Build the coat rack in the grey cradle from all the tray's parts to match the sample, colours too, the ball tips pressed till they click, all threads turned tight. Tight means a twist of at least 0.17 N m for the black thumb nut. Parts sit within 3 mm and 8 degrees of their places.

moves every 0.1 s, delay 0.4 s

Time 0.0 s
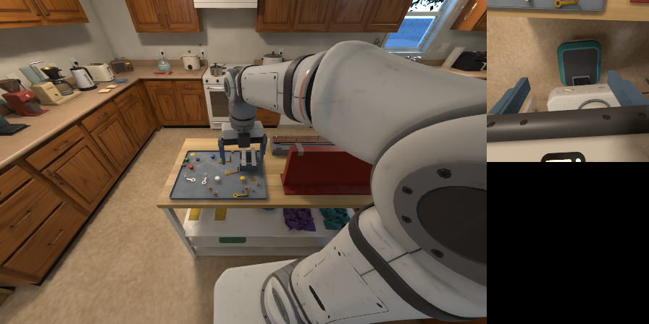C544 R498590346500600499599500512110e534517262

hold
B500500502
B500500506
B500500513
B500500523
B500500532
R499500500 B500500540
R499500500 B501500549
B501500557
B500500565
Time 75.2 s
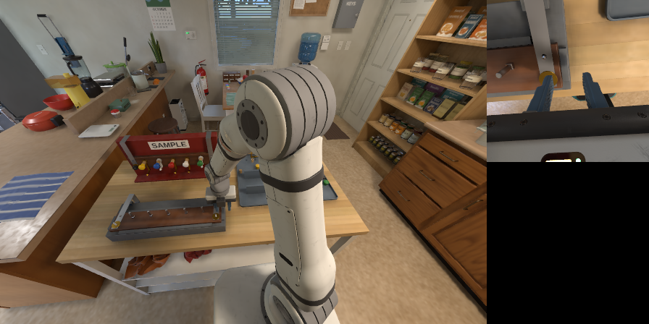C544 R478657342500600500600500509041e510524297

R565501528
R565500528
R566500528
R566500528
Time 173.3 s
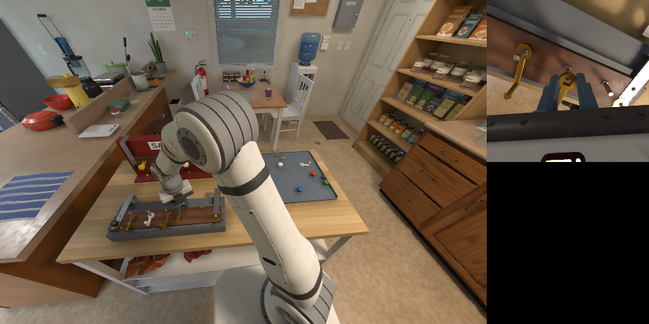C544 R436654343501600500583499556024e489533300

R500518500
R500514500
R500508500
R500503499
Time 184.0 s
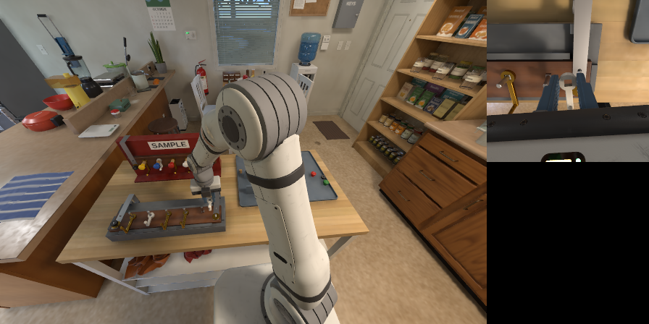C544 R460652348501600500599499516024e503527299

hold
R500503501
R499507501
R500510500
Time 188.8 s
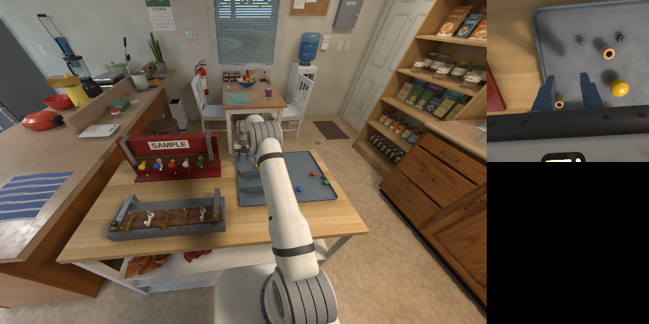C544 R499670437500600500599500511034e514572355

hold
R499499498500494500500
R498497495500486499500
R497496490500474499500
R496496486500463500500
R496498483500455500500
R496499482500450500500
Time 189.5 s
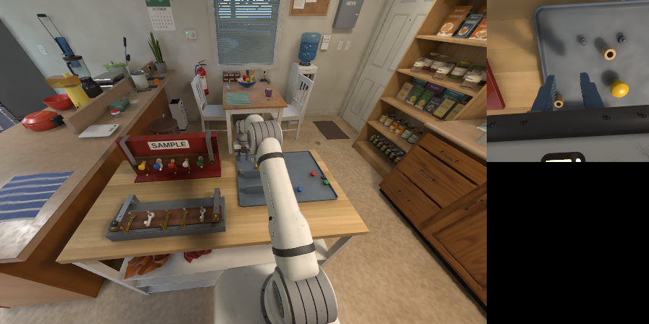C544 R498670437500600500599500516034e514572354

R495500481500448500500
R495499481500449500500
R496500482500452500500
R497500484500456500500
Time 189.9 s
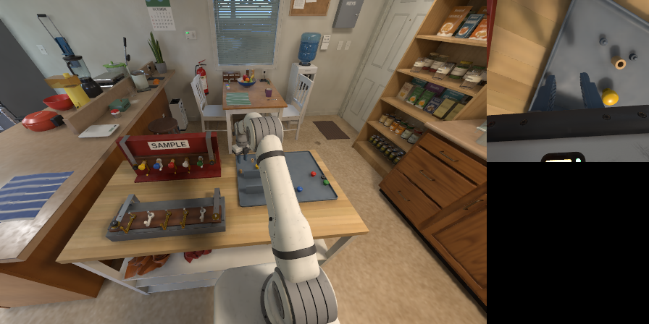C544 R497669431500600500576500565034e513567352

R498500488499467500500
R498500493500480500500
R499506497500491500500
R500512499
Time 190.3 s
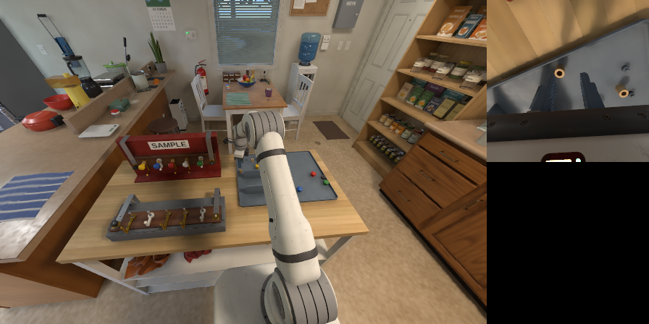C544 R495669424500600500523500597034e513561348

R500521500
R500526500
R500522500
R500513500
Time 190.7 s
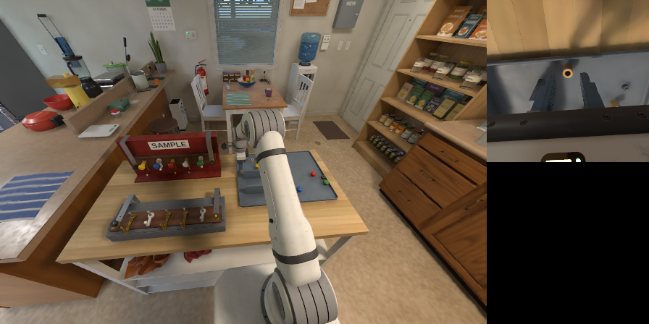C544 R494671421500600500489500599034e512559346

R500504500
hold
hold
R500500499500499499495
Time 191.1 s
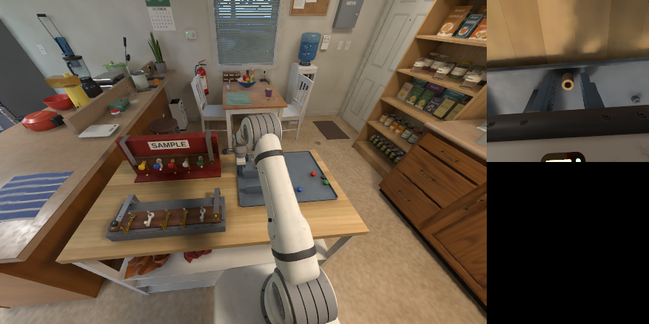C544 R495680421500600499489501599034e511564349

hold
R500500500500500500495
R500500500500500500495
R500500500500500500500
R500499500500500500495
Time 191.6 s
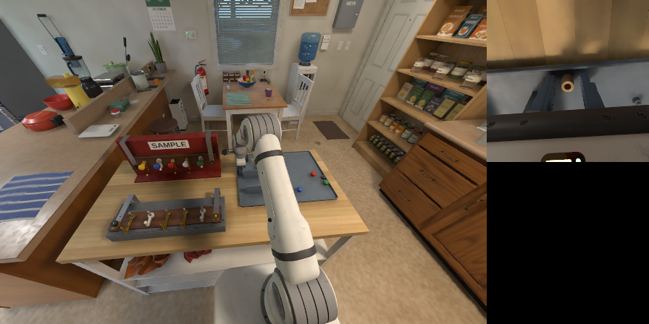C544 R494680421500600500489500599034e511565350

R500499500500500500495
hold
R500500499500500500495
hold
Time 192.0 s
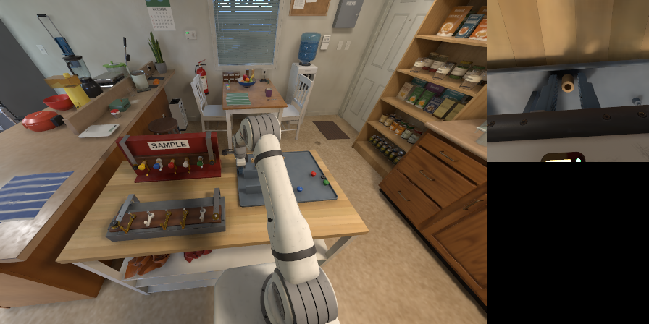C544 R494681421501600500489501599024e511565350

R500500500500500500495
hold
R500500500500500500495
R500500500500500500504
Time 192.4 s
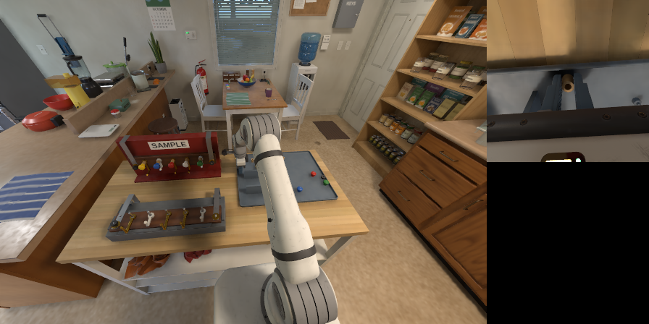C544 R494680421501600500489501599016e511565350

R500497500
R500492500
R500482499
R500470499
R500459500
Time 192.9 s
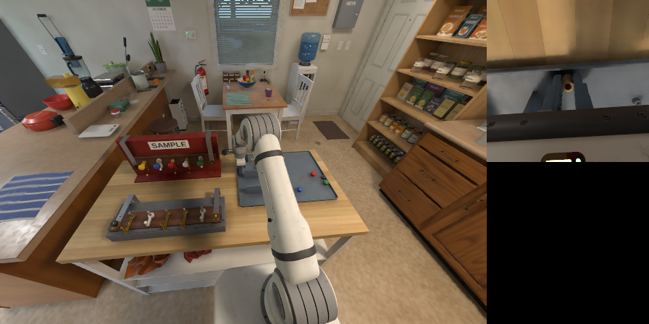C544 R494680421501600500489501599015e511565350

R500451500
R499447499500501500500
R497446497500502500500
R488449491499505500500
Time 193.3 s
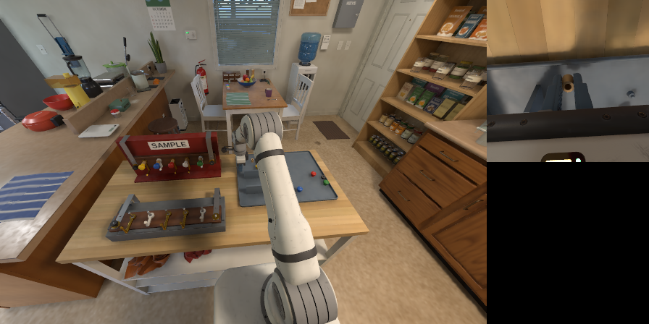C544 R494674421501600500489500599015e512561347

R476453483499509500500
R463462474500514500500
R452472465500519500500
R446484460500522500500
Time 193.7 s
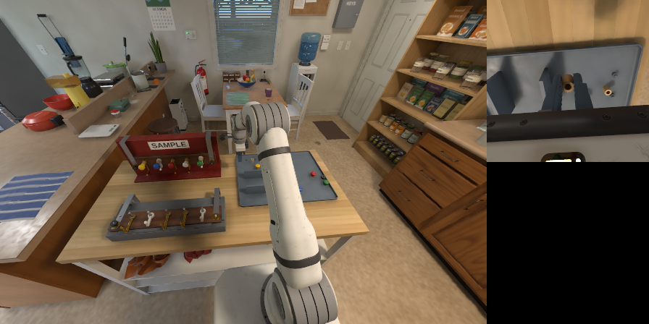C544 R494653420500600500490500599015e513551340

R443494459500522501500
R443499459500522501500
R443500459499523501500
R443500459499523500500
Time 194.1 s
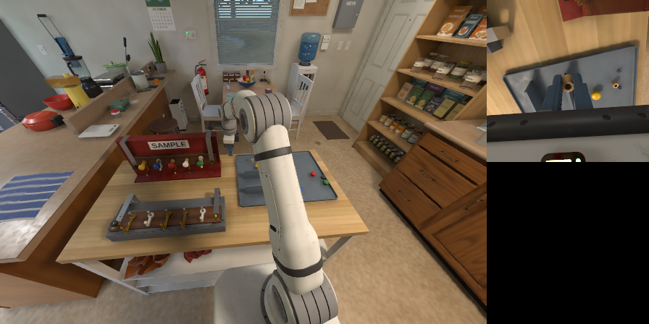C544 R480637410501600500509500600015e508543330

R443500459500523500500
R443500459500522501500
R443500459500522501500
R443500459500523501500
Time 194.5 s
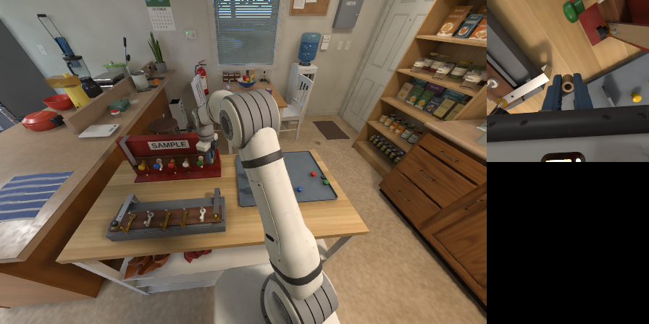C544 R457635394500600500540500592015e499539320

R443501459500523500500
R443503459499523500500
R443508459499523501500
R443516460500523501500
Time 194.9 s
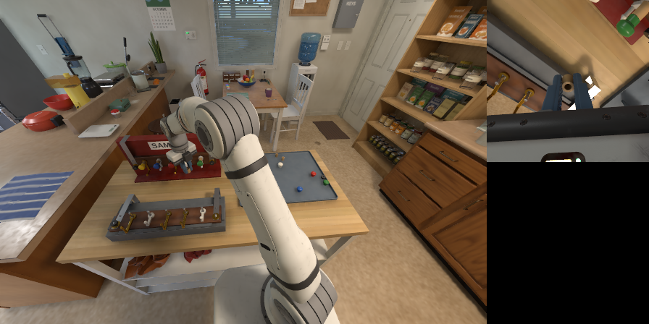C544 R433635377501600500567499574015e489539313

R445523460500522501500
R447527462500521501500
R450528465500520501500
R460523471500516500500
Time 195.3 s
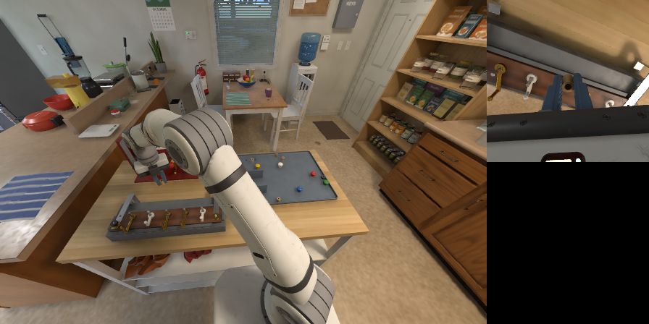C544 R409636360501600500587499549015e477543308

R473516480500511500500
R485508490500506501500
R494502496
R499500499
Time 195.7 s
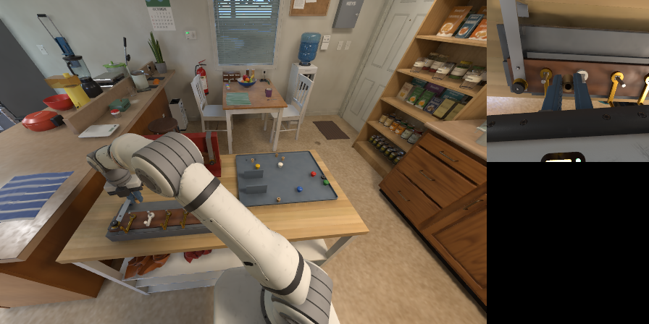C544 R390645346501600500597499523015e463554303

hold
hold
hold
R501503500
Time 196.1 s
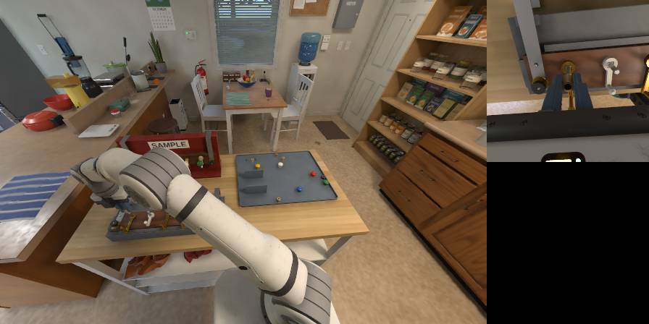C544 R379651338501600500600499510015e457559301

R501507500
R500510501
R500510501
R500511500
R500512500
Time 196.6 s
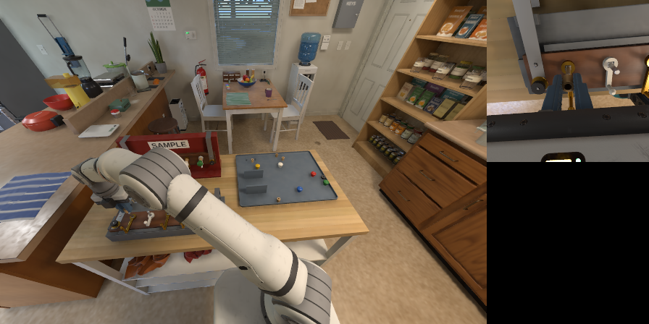C544 R379652338501600500600499510015e457559301

R500513500
R500513500
R500511500
R500508500
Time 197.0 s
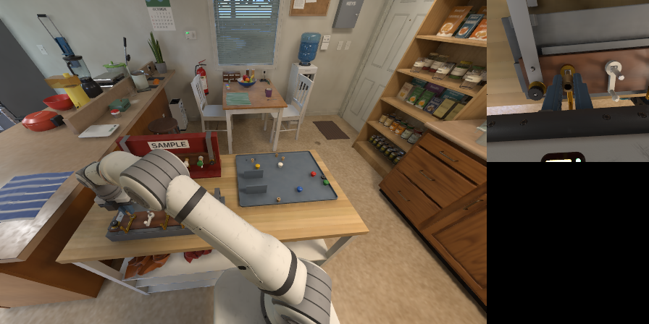C544 R379656339501600500600499510015e456561302

R500504500
hold
hold
R500501500500501500517
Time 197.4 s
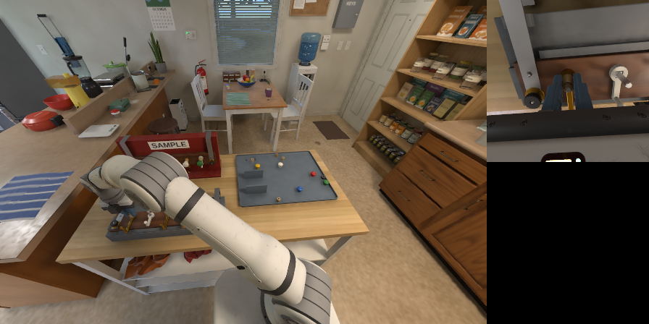C544 R379662339501600500600499510015e455563302

hold
R500501500500500500500
hold
hold
hold
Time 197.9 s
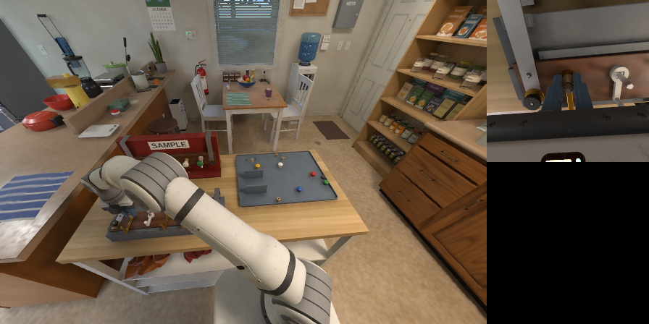C544 R379662339501600500600499509015e454564303

R500497500
R500493500
R500485500
R501477500
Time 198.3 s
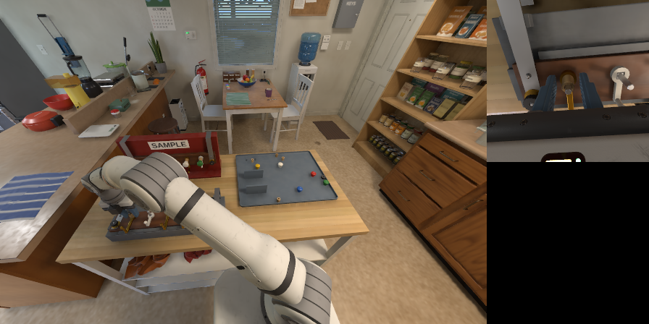C544 R379662339501600500600499509032e455564302

R504476500
R511482502
R524490505
R542496508
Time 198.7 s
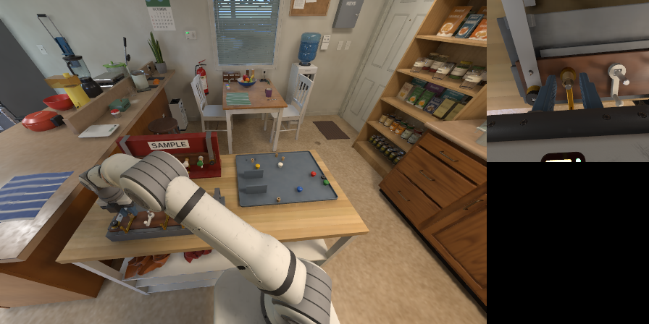C544 R379658339501600500600499509032e455562302

R557499511
R567499513
R571500514
R572500514
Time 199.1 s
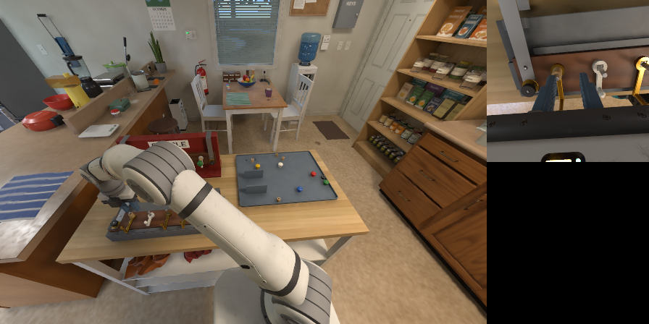C544 R386652340501600500600499509032e460556302

R572500514
R572499514500499499500
R572499514
R572500514
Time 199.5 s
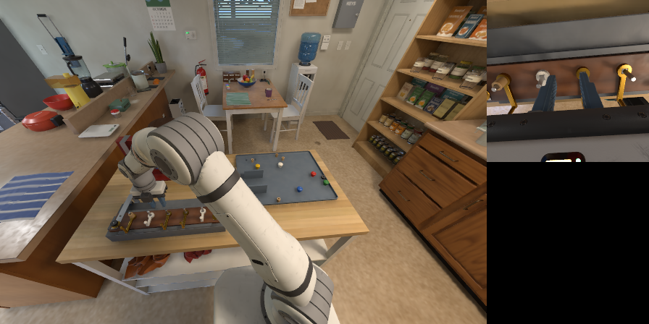C544 R414652345500600500600500509032e475542302

R571500514
R571500514
R572500515
R572500515
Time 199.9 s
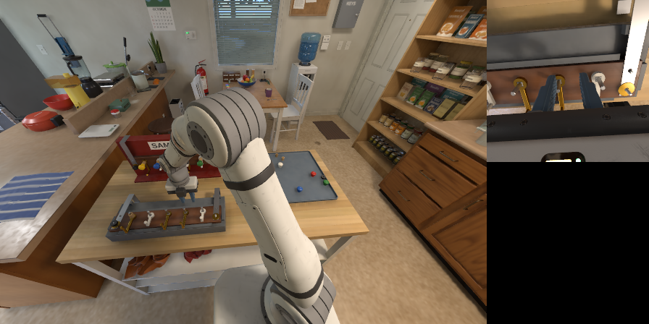C544 R443652351500600500599500510032e492532303

R572500515
R572500515
R572504515
R572511516500499499500
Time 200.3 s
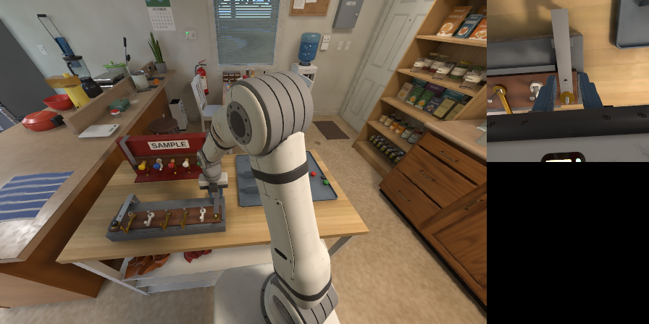C544 R469652355500600500599500510032e506527302

R571520515
R570527515
R567531514
R564531514
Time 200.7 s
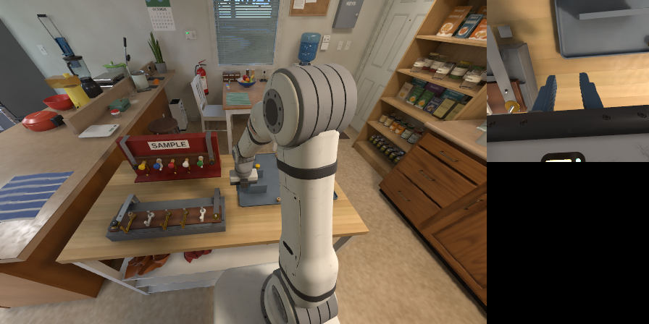C544 R502653362500600500599500510032e519524303

R553525512
R537517509
R520509505
R508504502
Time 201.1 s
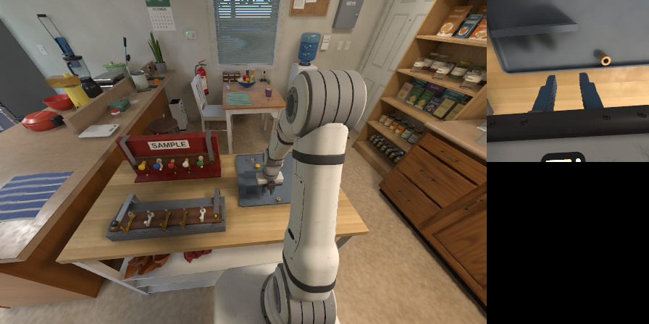C544 R530664367499600499599501511032e529528313

hold
R500500501500500500500
hold
hold
